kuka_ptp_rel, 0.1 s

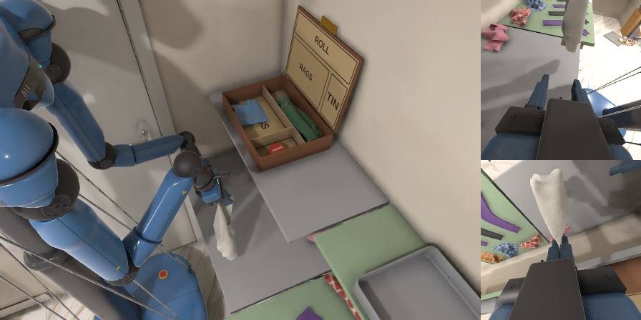R joints -24 -3 133 -10 -109 -149, 428 -103 350, 39 -1 -92, 19 98 7, 6. L joints 12 -4 81 60 -89 -108, 404 87 161, 9 -87 -49, -100 -8 -5, 47. Torso joints 840. Base. Camera 303 -669 1196, 20 63 -75, 93 -36 -5

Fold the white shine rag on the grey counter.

R: GRIP(0.0)
L: PTP_REL {A1 -1.36, A2 0.20, A3 -0.85, A4 1.06, A5 0.63, A6 0.06}
L: GRIP(50.6)
